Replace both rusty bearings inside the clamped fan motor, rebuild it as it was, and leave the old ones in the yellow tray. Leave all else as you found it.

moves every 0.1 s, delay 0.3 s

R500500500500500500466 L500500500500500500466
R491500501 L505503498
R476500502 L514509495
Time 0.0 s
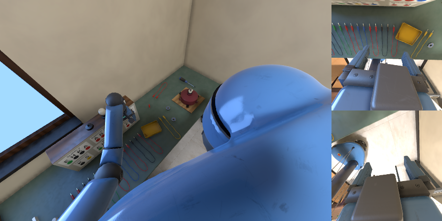C555 R602686385500600500578500563094e560640319 L438675343500600500578500563094e445635266

R460501503 L524516492500499500500
R448502504 L532521489500498500500
R442503505 L536524487
R440502506500499501500 L537525487500499500500
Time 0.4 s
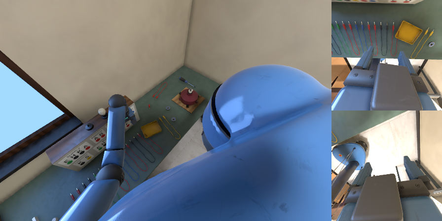C555 R595686386501600500578500563086e557642318 L442677342500600500577500563064e446636264

R440502505 L532521489500498500500
R441503505 L523515493
R441503506 L513509496
R441502506 L505503498
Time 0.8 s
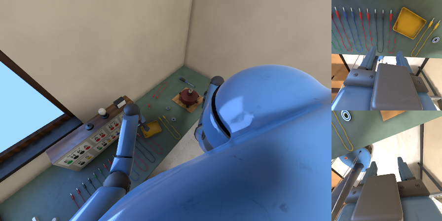C555 R570687388500600500577500564060e547646315 L458688337500600500576501565060e452640259

R440502506500499500500
R440502506 L500500500
R441502505 L500500500
R441502505
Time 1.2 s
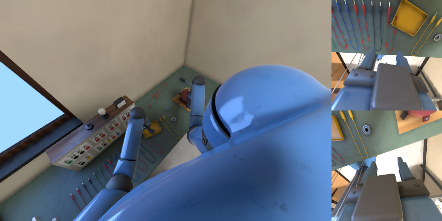C555 R544688390501600500577500564060e537648313 L463691335500600500575500566060e454642256

R441502505
R441502506500499501500
R441502506
R441502506
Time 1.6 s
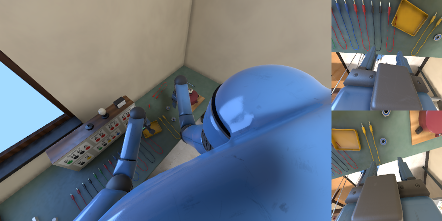C555 R518689392501600500577499564060e529647315 L463691335500600500575500566060e455642256

R441502506
R441502505
R449501504
R461501503
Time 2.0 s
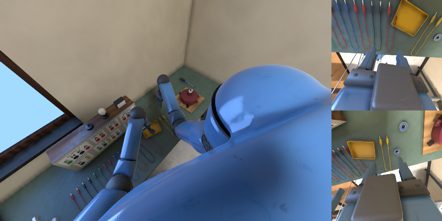C555 R491690395501600500576500565060e519643320 L463691335500600500575500566060e455642256

R477500502
R491499501
hold
hold
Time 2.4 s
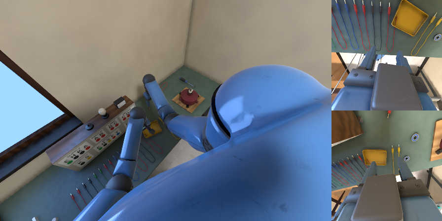C555 R471691396501600500576500565060e509637325 L463691335500600500575500566060e455642256

R501500500
hold
hold
B500497500
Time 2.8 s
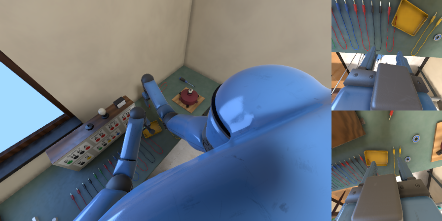C555 R470691397500600500576500565060e507636326 L463691335500600500575500566060e454642256

B501492501
B502486502
B502481502
B503476503
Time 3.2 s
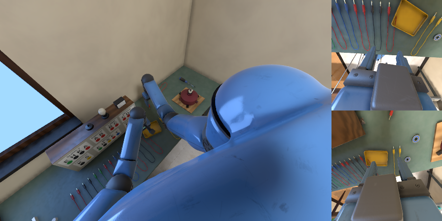C555 R470691397500600500576500565060e508636326 L463691335500600500575500566060e455642257

B504471503
B504467504
B504463505
B505459505
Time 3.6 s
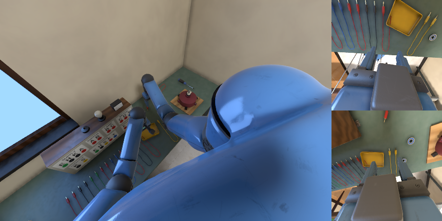C555 R470691397500600500576500565060e506636325 L463691335500600500575500566060e454642256

B506455505
B506452506
B506448507
B506445507
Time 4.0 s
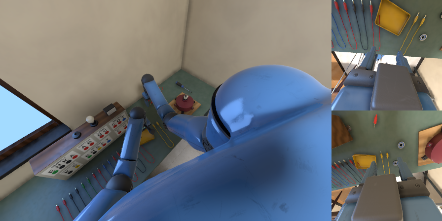C555 R470691397500600500576500565060e506636325 L463691336500600500575500566060e453642255

B507443507
B507441507
B507440507
B507439507
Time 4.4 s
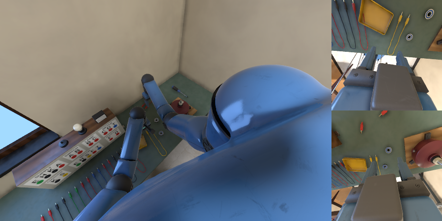C555 R470691397500600500576500565060e505636324 L463691335500600500575500566060e453642254

B508439507
B508438507
B508438508
B508439508
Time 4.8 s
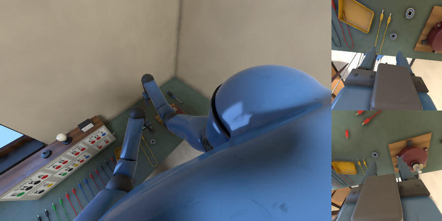C555 R470691397500600500576500565060e505636324 L463691335500600500575500566060e452642254

B507440507
B507442507
B507444507
B507447506
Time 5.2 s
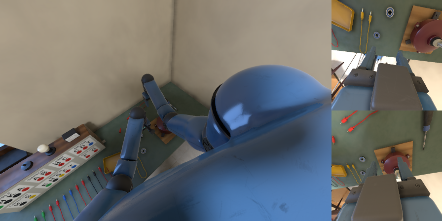C555 R470691397500600500576500565060e505636324 L463691335500600500575500566060e452642254

B506449506
B505452506
B505456506
B505460505
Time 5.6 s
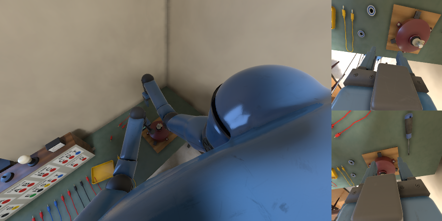C555 R470691397500600500576500565060e505636324 L463691335500600500575500566060e452642254

B505464504
B504469503
B503474503
B502479503
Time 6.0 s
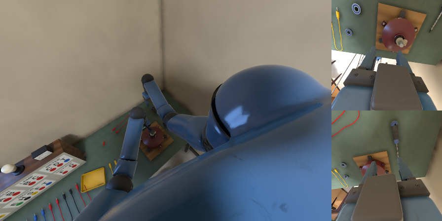C555 R470691397500600500576500565060e505636324 L463691335500600500575500566060e453642255

B502483502
B501488501
B501494501
hold
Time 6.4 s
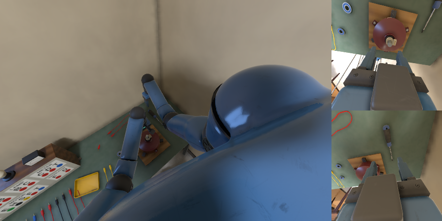C555 R470691396500600500576500565060e506636325 L463691335500600500575501566060e454642255

hold
hold
hold
hold
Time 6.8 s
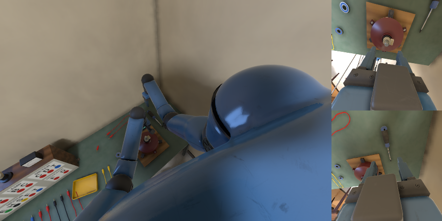C555 R470691397500600500576500565060e507636326 L463691335500600500575500566060e454642256

hold
L492507490500500500496
L480516477
L471523467
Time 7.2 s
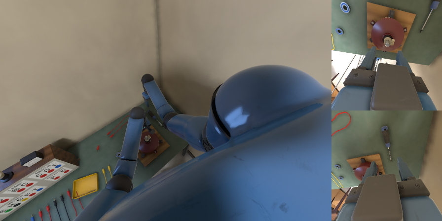C555 R470691397500600500576500565060e507636326 L463691335500600500575500566060e455642256

L467525463
L467527461
L467527461
L467527461
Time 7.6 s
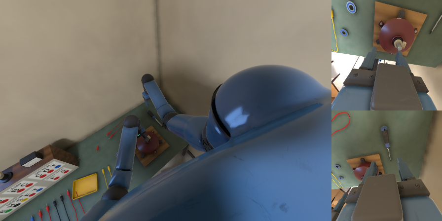C555 R470691397500600500576500565060e507636326 L454699325500600500575500566056e451647247

L467527461
L467528462
L467528461
L466527461
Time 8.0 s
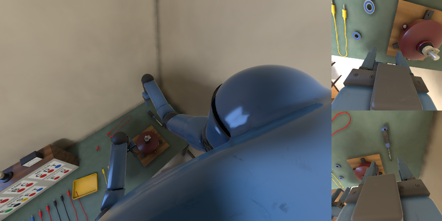C555 R470691397500600500576500565060e507636326 L439711307500600500575500566056e448653230

L467526462
L473522468
L480516476
L489509488
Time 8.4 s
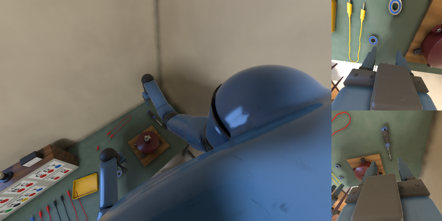C555 R470691397500600500576500565060e507636326 L425723290500600500575500566056e448655216

hold
L500500500
hold
hold
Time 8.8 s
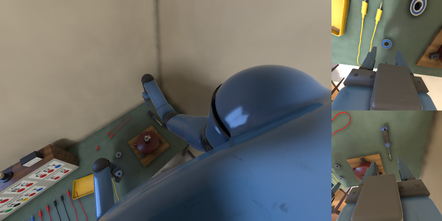C555 R470691397500600500576500565060e507636326 L417729282500600500575500566056e449655210

hold
hold
L500499499
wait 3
L500513500
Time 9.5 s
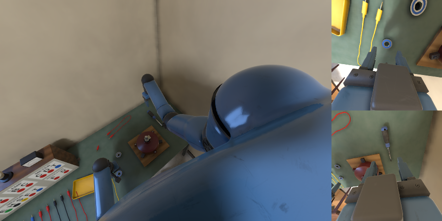C555 R470691397500600500576500565060e507636326 L417729282500600500575500566056e449655210

L500526500
L500530501
L499529501
L500522500
L500513500
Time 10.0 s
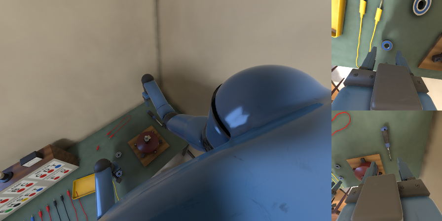C555 R470691397500600500576500565060e507636326 L417735281500600500575500566056e448655211

L500505500
hold
hold
L500499500500500500474
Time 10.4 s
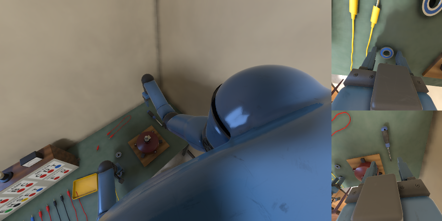C555 R470691397500600500576500565060e507636326 L417744282500600500575500566056e447655214

hold
hold
hold
hold
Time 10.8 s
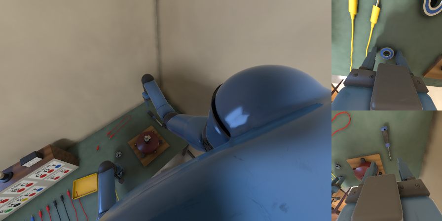C555 R470691397500600500576500565060e507636326 L417745282500600500575500566056e447655214

L500500500
hold
hold
L500488500
L498477502
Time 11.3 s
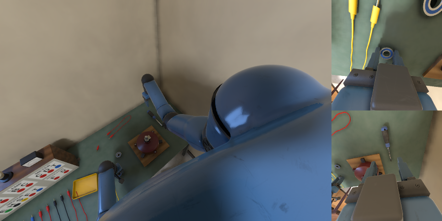C555 R470691397500600500576500565060e507636326 L417745282500600500575500566038e447655214

L490477510
L482484518500499500500
L479496522
L480508520500499500500
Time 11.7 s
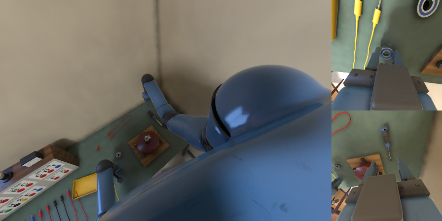C555 R470691397500600500576500565060e507636326 L416739282500600500575500566038e448655213

L487515513
L496518504
L501516500
L501511499500500500517
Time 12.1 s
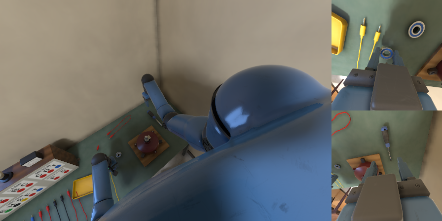C555 R470691397500600500576500565060e507636326 L408739291500600500574500567038e443654222

L501505499
hold
hold
hold
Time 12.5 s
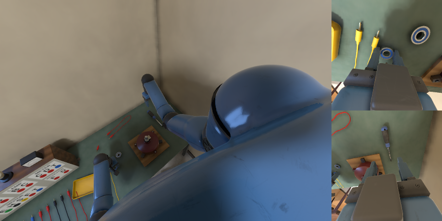C555 R470691397500600500576500565060e507636326 L407745292500600500574500567038e440653227

hold
L500499500
hold
hold
